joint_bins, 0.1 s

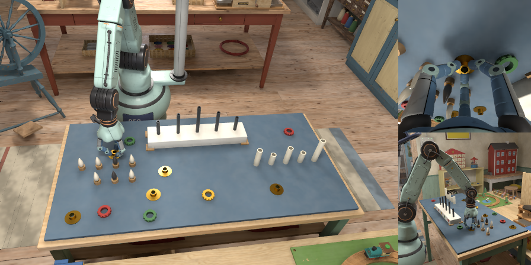R joints 13 10 124 4 35 -121, 355 -85 30, 1 0 -100, -26 97 0, 17, tips 0 -17 146, 14 8 146, -14 8 146. Torso joints 162. Base. Camera 1187 59 913, -71 15 -69, 15 99 6

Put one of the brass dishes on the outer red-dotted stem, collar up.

128 127 128 128 128 128 2 128 128 128 128 128 128 128 128 128 128 128 128 128
